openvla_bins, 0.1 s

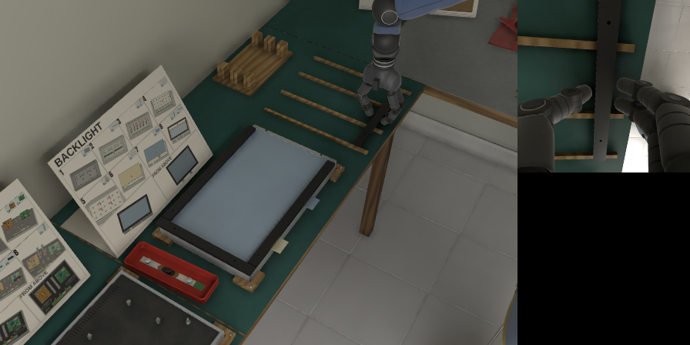R 360 -178 1902, 6 70 71, 84 35 -41, 33, tips 0 -29 177, 15 27 178, -15 27 178. Base. Camera 1304, 0 -68 -74

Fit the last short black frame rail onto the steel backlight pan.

128 128 128 128 128 128 40 128 130 128 128 126 128 128 126 128 128 128 128
